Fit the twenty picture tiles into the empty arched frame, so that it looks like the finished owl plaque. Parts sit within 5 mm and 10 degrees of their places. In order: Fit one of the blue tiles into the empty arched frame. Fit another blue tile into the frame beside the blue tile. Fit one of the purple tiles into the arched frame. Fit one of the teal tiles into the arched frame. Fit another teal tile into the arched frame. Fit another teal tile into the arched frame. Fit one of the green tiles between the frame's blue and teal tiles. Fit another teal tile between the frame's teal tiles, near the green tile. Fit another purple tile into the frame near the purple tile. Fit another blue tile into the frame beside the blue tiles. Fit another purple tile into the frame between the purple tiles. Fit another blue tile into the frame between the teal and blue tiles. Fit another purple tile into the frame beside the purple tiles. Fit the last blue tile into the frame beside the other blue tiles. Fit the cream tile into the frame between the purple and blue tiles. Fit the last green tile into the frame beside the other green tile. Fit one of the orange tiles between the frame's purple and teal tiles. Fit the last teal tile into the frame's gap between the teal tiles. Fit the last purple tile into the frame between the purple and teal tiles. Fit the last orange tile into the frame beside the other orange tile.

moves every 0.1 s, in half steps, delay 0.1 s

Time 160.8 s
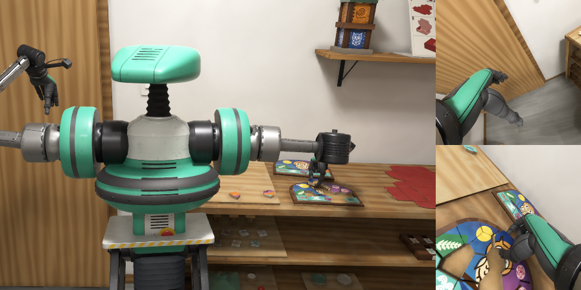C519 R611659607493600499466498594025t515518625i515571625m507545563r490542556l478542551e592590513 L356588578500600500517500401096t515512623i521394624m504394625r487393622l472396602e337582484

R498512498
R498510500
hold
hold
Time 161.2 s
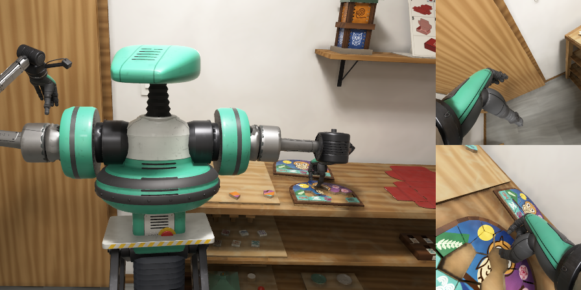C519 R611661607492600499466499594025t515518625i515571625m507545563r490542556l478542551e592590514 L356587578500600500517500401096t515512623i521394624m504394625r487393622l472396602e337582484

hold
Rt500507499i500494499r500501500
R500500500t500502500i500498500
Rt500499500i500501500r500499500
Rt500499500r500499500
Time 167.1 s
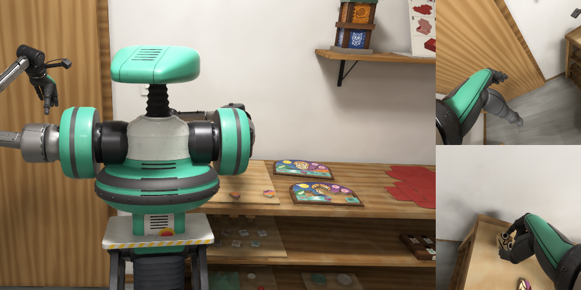C519 R464652655502600501532498595025t515517624i515570625m506544571r491540563l480539556e520589579 L356588578500600500517500401096t515512623i521394624m504394625r487393622l472396602e337583485

R618494453498482500500t501510499m500500497r500500497l500500498
R623498451498480500500t501509499i502490498m500500497r499500497l500500498e638486454
R623500451498478500500e635486438
R623500451498478500500m500500497r500501497l500501498e626492427
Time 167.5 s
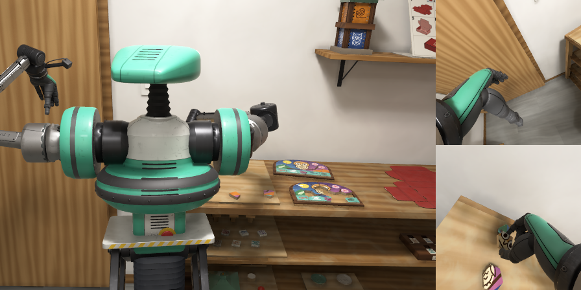C519 R488651646501600502519498598024t515518624i515571626m506544567r490540559l479539554e547586573 L356587578500600500517500401096t515512623i521394624m504394625r487393622l472396602e337583484

R623500451498478500500e616498417
R623500451498478500500e607500406
R623498451500480502500t500509499m500501498r499501499l500501499e594504398
R625500451500480500500e582506393
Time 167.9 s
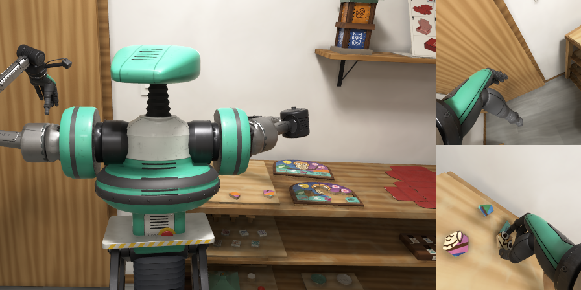C519 R513651636501600502504498600024t515518624i515571626m506544564r490541557l479540552e571585557 L356587578500600500517500401096t515512623i521394624m504394625r487393622l472396602e337583484

R623500451500480500500
R623498451498478500500r500502499l500501499
R623498451498478500500
R624498453500478500500
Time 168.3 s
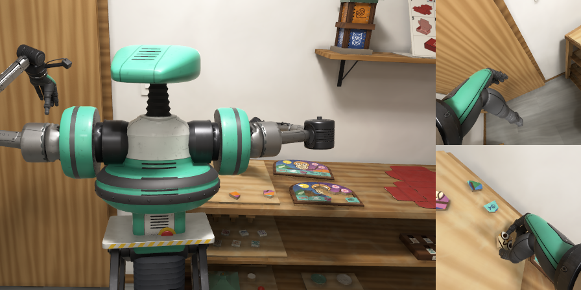C519 R538651626500600502489498599025t515518624i515571626m506545563r490543556l478541551e587586534 L356588578500600500517500401096t515512623i521394624m504394625r487393622l472396602e337582484

R624500453500480500500
R624500453500480500500
R625500451500480498500e508512423
R625498451500478498500e504514436
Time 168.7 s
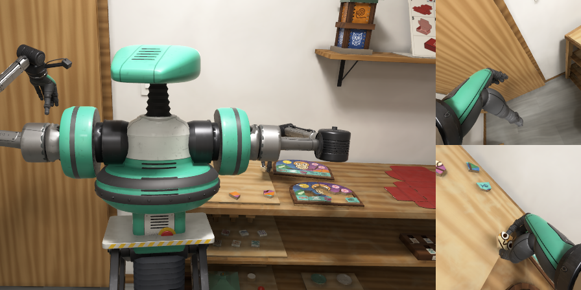C519 R563651616499600502475498597025t515518624i515571626m506545563r490543556l478542550e592588514 L356587578500600500517500401096t515512623i521394624m504394625r487393622l472396602e337582484

R623500451498478498500e501514450
R622498453500478500500e500512464
R621504451500478500500e501512478
R621508451500478500500e500514492 Le500500502
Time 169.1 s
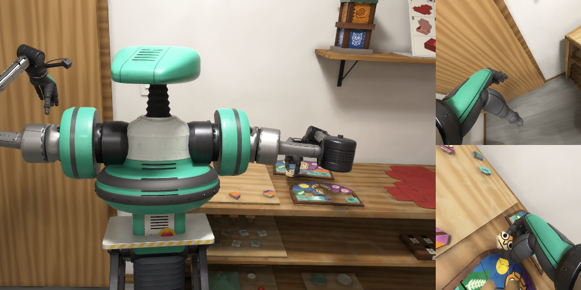C519 R589650606499600502460497592025t515518624i515571626m506545563r490543556l478542550e592591503 L356587578500600500517500401096t515512623i521394624m504394625r487393622l472396602e337583485

R612514456500480498500
R600518462500482498500
R573520472498486498500
R547518481498490498500t502510498
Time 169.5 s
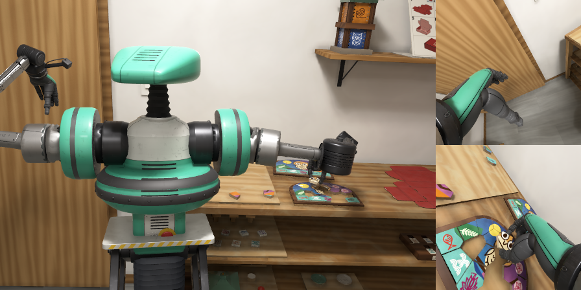C519 R611654598498600502449497586025t515518624i515571626m506545563r490543556l478542550e592593502 L356587578500600500517500401096t515512623i521394624m504394625r487393622l472396602e337583485

R522514491
R508508498
R502504500
Rt500509499
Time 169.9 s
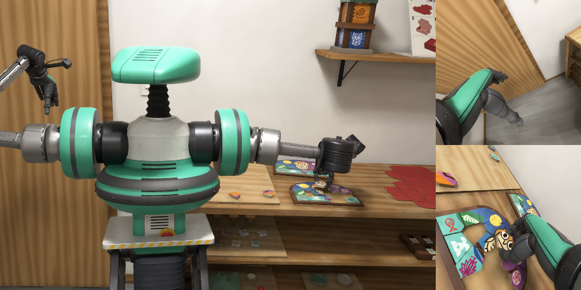C519 R615656596499600502446498584025t516518624i515571626m506545563r490543556l478542550e592593505 L356587578500600500517500401096t515512623i521394624m504394625r487393622l472396602e337583485

R500500500
hold
hold
R500506504
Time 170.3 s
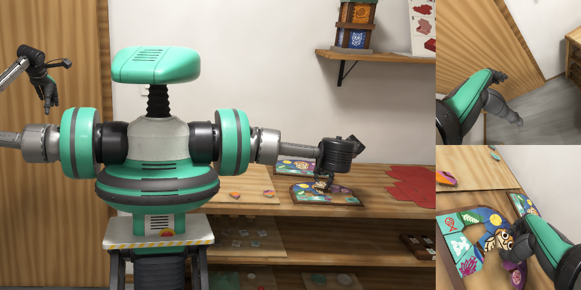C519 R615657596499600502446498584025t515518624i515571626m506545563r490543556l478542550e592593505 L356587578500600500517500401096t515512623i521394624m504394625r487393622l472396602e337583485

R500514508498500498500
R500514506
R498510502
R500506500
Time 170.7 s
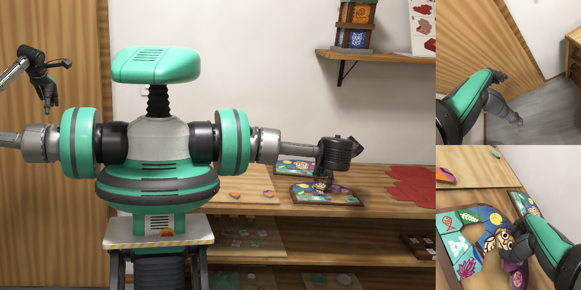C519 R615659597500600501446499584025t515518624i515571626m506545563r490543556l478542550e592593507 L356588578500600500517500401096t515512623i521394624m504394625r487393622l472396602e337583485

R500504500
hold
R500502500
hold
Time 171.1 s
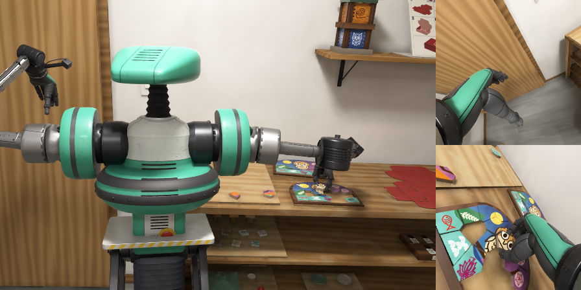C519 R615660597500600501446499584025t515518624i515571626m506545563r490543556l478542550e592593508 L356587578500600500517500401096t515512623i521394624m504394625r487393622l472396602e337583485

hold
R500500500500498500500t500507499i500493499
Rt500502500i500498500
Rt500499500i500501500
Rt500499500
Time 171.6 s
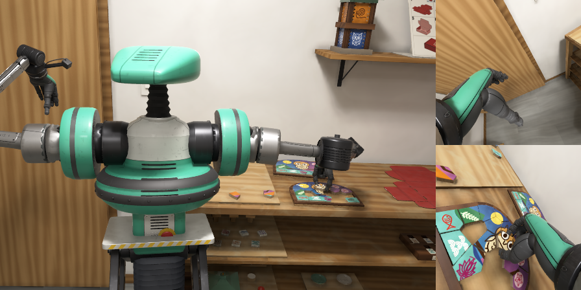C519 R615660597500600501445499584026t515517624i515571626m506545563r490543556l478542550e592593508 L356587578500600500517500401096t515512623i521394624m504394625r487393622l472396602e337583485

Rt500498500i500502500
R500498500t500498500i500503500
R500496500t500495500i500508500m500500502r500499501l500499501
R500494498t500490500i500514500m500499506r500499502l501497503
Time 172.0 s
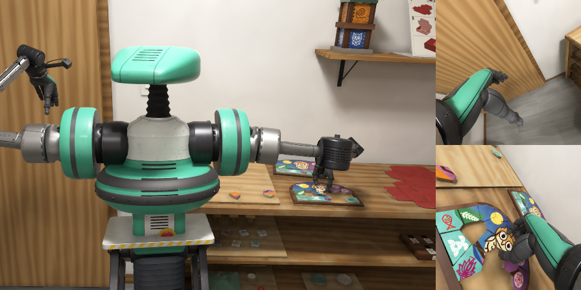C519 R615660597500600501445499584030t515514624i515574626m506545563r490543556l478542550e592593508 L356587578500600500517500401096t515512623i521394624m504394625r487393622l472396602e337583485

R500484498t500490500i500513500r500498506l500499504
R498474500t500495500m500500506r500499504l500499503
R488464507m500500506r500499507l501500506
R471462516500498500500r500499505l501499504
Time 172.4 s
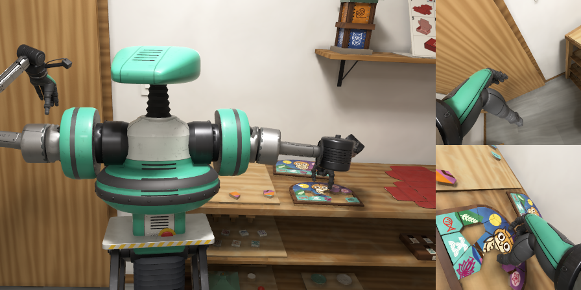C519 R615656597500600501445499584046t515505624i515588626m506544570r490541561l478540555e592593507 L356587578500600500517500401096t515512623i521394624m504394625r487393622l472396602e337583485

R438472532500494500500m500500503r500499503l501500504
R408484545500490500500r500500502
R389494556500488500500r500500501l500500501
R381498561500488500500
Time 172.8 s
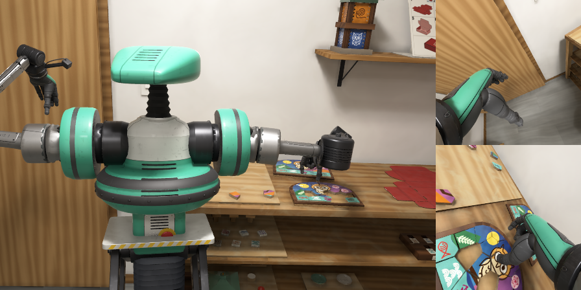C519 R601651604500600501441500581046t515505624i515588626m506544574r490540566l479539559e592591507 L356587578500600500517500401096t515512623i521394624m504394625r487393622l472396602e337583485

R379498561502488502500
R379498559502488502500
R381500559500488502500
R381500561500488502500
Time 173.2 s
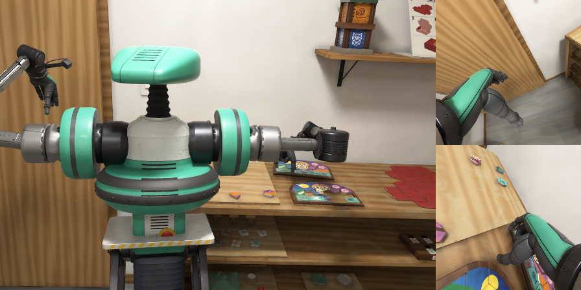C519 R576651616500600501434499576046t515505624i515588626m506544574r490540566l479539559e592589516 L356587578500600500517500401096t515512623i521394624m504394625r487393622l472396602e337583485

R381498561502488502500e482484573
R379498559502488500500e476480577
R379498559502488500500e468476580
R381500559500488500500
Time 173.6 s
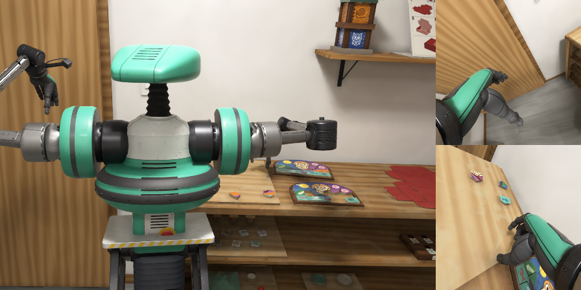C519 R551651629499600501428499570046t515505624i515588626m506544574r490540566l479539559e588586531 L356587578500600500517500401096t515512623i521394624m504394625r487393622l472396602e337582484

R381498561500488502500
R381500561502488502500
R381498559502488502500
R381498559502488500500e426492580
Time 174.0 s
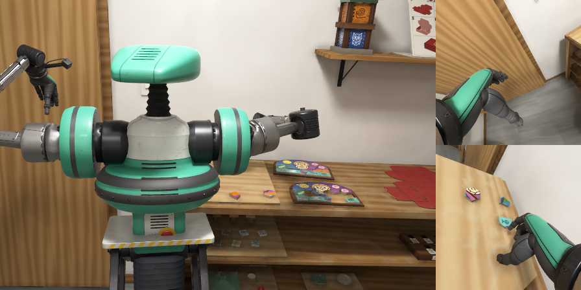C519 R527651641498600501422498563046t515505624i515588626m506544574r490540566l479539559e578583549 L356588578500600500517500401096t515512623i521394624m504394625r487393622l472396602e337582484

R381502559502488500500e416496579
R383506561502490500500e408506573
R391514554502490502500e407520563
R403518548502490502500e409526551
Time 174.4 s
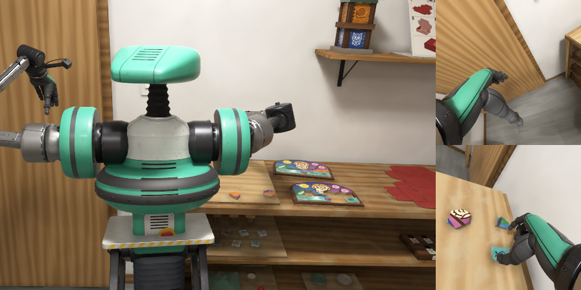C519 R502652653498600501418498557046t515505624i515588626m506544574r490540566l479539559e560583566 L356587578500600500517500401096t515512623i521394624m504394625r487393622l472396602e337583484

R430522534502492500500
R455518523
R481514511
R494508504
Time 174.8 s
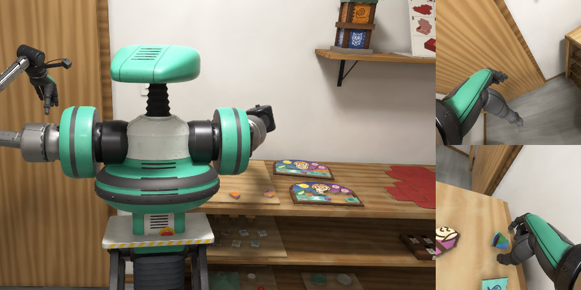C519 R489656660498600501415498553046t515505624i515588626m506544574r490540566l479539559e545588574 L356588578500600500517500401096t515512623i521394624m504394625r487393622l472396602e337582484

R502504502
R502500500
hold
hold
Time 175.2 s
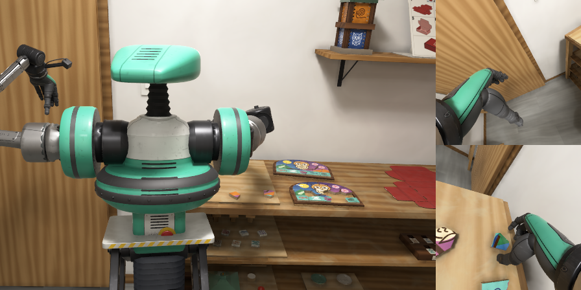C519 R489657660498600501415498553046t515505624i515588626m506544574r490540566l479539559e543589574 L356587578500600500517500401096t515512623i521394624m504394625r487393622l472396602e337582484

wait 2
R502518500t500502500i500498500
R502534498498498500500t500508500i500493500
R500532498t500511500i500489500
R500514500t500511500i500489500
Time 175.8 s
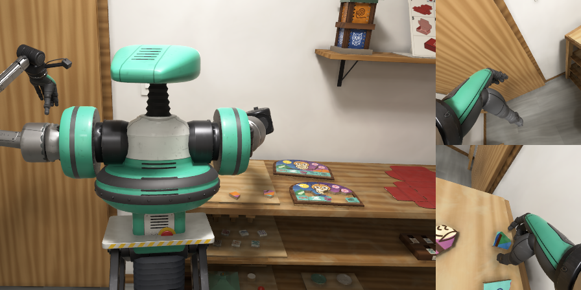C519 R489660660498600501415498552042t515508624i515585626m506544574r490540566l479539559e543591574 L356587578500600500517500401096t515512623i521394624m504394625r487393622l472396602e337582484

Rt500510500i500488500
Rt500509500i500488500
R500498498t500509500i500494500
R500496498t500499499
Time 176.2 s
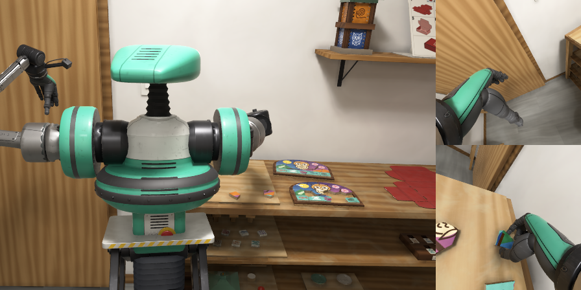C519 R489662660498600500415498552022t515521625i515571626m506544574r490540566l479539559e542593575 L356587578500600500517500401096t515512623i521394624m504394625r487393622l472396602e337582484

R500484500t501503499i501494498m500500499r500500499l500500499
R502468500t501506498i501489497m500500497r500500497l501500497
R512452493500498500500t501508499i501492498
R525446483500496500500t500510499i500492499m500500497r500500497l501501497e537464488
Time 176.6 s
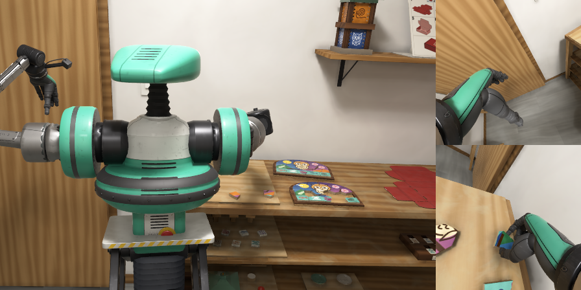C519 R489659660498600501415498552021t515520624i515569625m506544573r490540565l479539558e543591574 L356588578500600500517500401096t515512623i521394624m504394625r487393622l472396602e337582484

R554458463500490500500i501492499m500500497r500500497l501500497e564466470
R581478445500486500500m500500497l500500498
R600492434500482500500m500500497r500500497l500500498
R606498428498482500500
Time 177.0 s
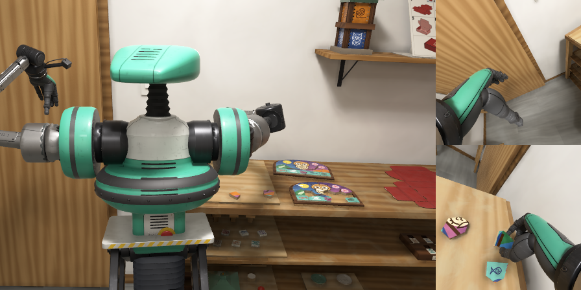C519 R499651653498600501412498547021t515521625i515569626m506544569r490540561l479539555e555585569 L356588578500600500517500401096t515512623i521394624m504394625r487393622l472396602e337582484

R608502426498482500500t501508498i501491498m500500497r500501497l500501498
R606502426498480500500e570502434
R608500428498480500500m500500497l500501498e562498430
R608498428498480500500m500501498r499501498
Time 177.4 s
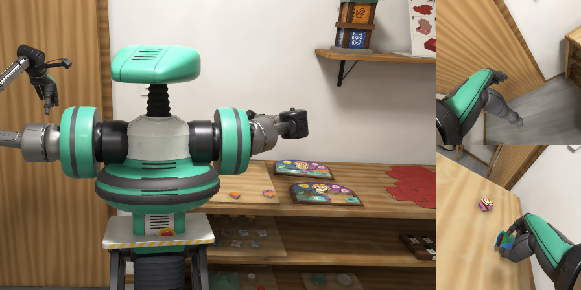C519 R520651638498600501406498535021t515521624i515569626m506544565r490541558l479540553e572586556 L356588578500600500517500401096t515512623i521394624m504394625r487393622l472396602e337582484

R608500428498480500500
R608500428498480500500
R608502426498480500500m500500499r500502499l500501499
R608500426498480500500
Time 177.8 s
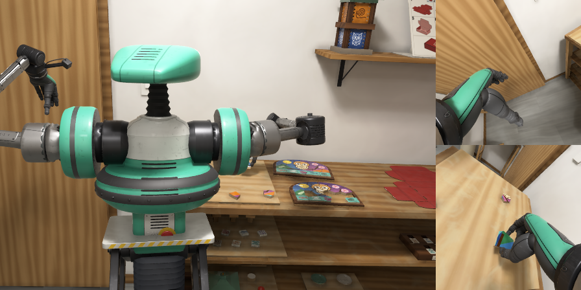C519 R542651624497600501402497522021t515521624i515569626m506545563r490542556l478541551e583587542 L356587578500600500517500401096t515512623i521394624m504394625r487393622l472396602e337582484

R608500428498480500500
R608500428500482500500
R608500428500482500500
R608500426498480500500
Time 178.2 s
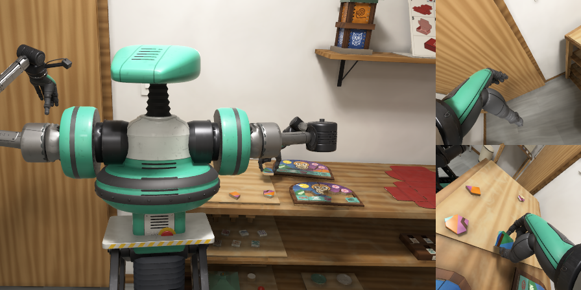C519 R564651609497600501400497509021t515521624i515569626m506545563r490543556l478542550e588588530 L356587578500600500517500401096t515512623i521394624m504394625r487393622l472396602e337582484

R610504428498480498500
R608508430498480498500
R600514434498482500500
R589518441498484500500
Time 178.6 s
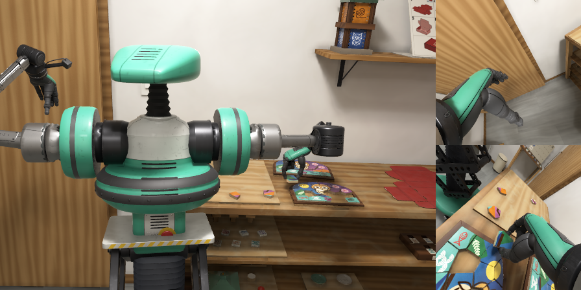C519 R586652595497600501400497495021t515521624i515569626m506545563r490543556l478542550e591588522 L356587578500600500517500401096t515512623i521394624m504394625r487393622l472396602e337582484

R566522454500488498500
R542518470500492498500
R521514485
R508508496
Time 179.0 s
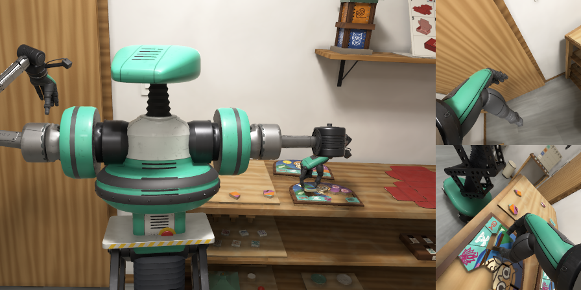C519 R600656585497600501401497487021t515521624i515569626m506545563r490543556l478542550e591588521 L356587578500600500517500401096t515512623i521394624m504394625r487393622l472396602e337582484

R502504500
hold
hold
hold
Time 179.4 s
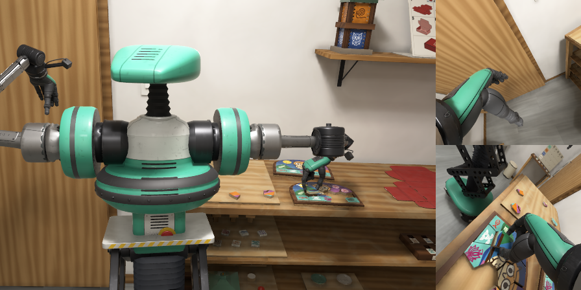C519 R601657585497600500401497486021t515521624i515569626m506545563r490543556l478542550e591588521 L356587578500600500517500401096t515512623i521394624m504394625r487393622l472396602e337582484

hold
R498504500496498502500
R496508500494498504500
R496510500494498502500
R500508500
R500506500
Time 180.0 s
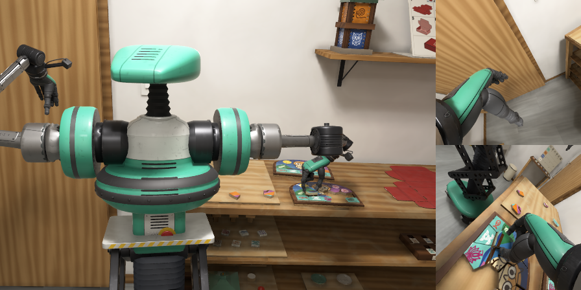C519 R600658585495600497401495485021t515521624i515569626m506545563r490543556l478542550e590589524 L356588578500600500517500401096t515512623i521394624m504394625r487393622l472396602e337582484

R500506498
hold
hold
hold
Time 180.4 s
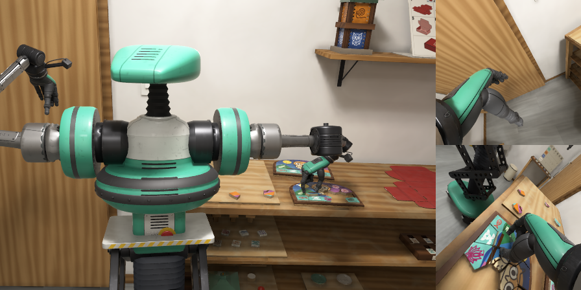C519 R600660584496600497401495485021t515521624i515569626m506545563r490543556l478542550e590589524 L356587578500600500517500401096t515512623i521394624m504394625r487393622l472396602e337582484

Rt500504499i500496499
R500500500500498502500t500499500i500499500
Ri500501500
R500500500500500500500t500498500i500502500
Rt500498500i500502500
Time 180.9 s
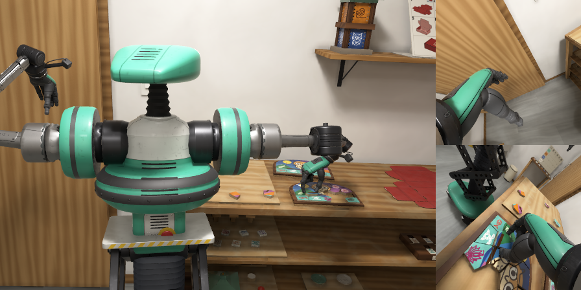C519 R600660585495600497401495485023t515520624i515571626m506545563r490543556l478542550e590589525 L356587578500600500517500401096t515512623i521394624m504394625r487393622l472396602e337582484

R502498500t500497500i500502500
Rt500494500i500506500m500499504r500498504l500499503
R500494500t500496501m500499506
R498490500t500499501m500500507r500498507l501498506
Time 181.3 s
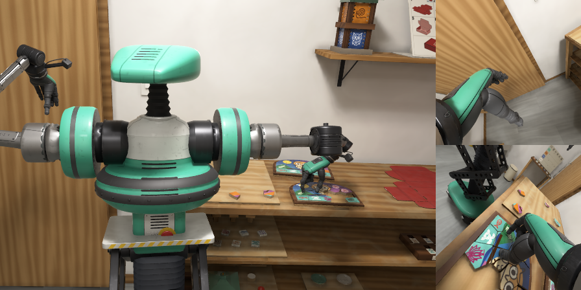C519 R600659585495600497401495485029t515515624i515575626m506544565r490542558l478541552e590589525 L356587578500600500517500401096t515512623i521394624m504394625r487393622l472396602e337582484

R500486500t500502500i500501500m500500506l501499503
R500486500m500500505r500500504
R500488500m500500504r500500502l500500502
R500492500r500500502
